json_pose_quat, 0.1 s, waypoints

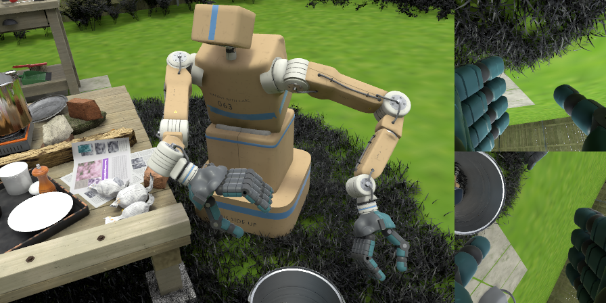R 720 269 568, -12 82 -56, -25 53 81, 109, tips 0 -69 181, 43 66 184, 14 66 184, -14 66 184, -43 66 184. L 498 638 271, 52 44 -73, -56 82 10, 63, tips 0 46 181, 43 -43 183, 14 -43 183, -14 -43 183, -43 -43 183. Camera 1421 563 1217, -77 -38 -51, -40 91 -7
{"right": {"position": [0.720, 0.269, 0.568], "rotation": [0.005, -0.139, 0.873, 0.467], "gripper": 0.109, "thumb": [0.000, -0.069, 0.181], "index": [0.043, 0.066, 0.184], "middle": [0.014, 0.066, 0.184], "ring": [-0.014, 0.066, 0.184], "little": [-0.043, 0.066, 0.184]}, "left": {"position": [0.498, 0.638, 0.271], "rotation": [0.333, -0.256, 0.894, 0.152], "gripper": 0.063, "thumb": [0.000, 0.046, 0.181], "index": [0.043, -0.043, 0.183], "middle": [0.014, -0.043, 0.183], "ring": [-0.014, -0.043, 0.183], "little": [-0.043, -0.043, 0.183]}}

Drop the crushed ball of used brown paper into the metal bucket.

{"right": {"position": [0.733, 0.258, 0.581], "rotation": [-0.034, 0.001, 0.902, 0.430]}, "left": {"rotation": [0.334, -0.253, 0.896, 0.149], "gripper": 0.064}}
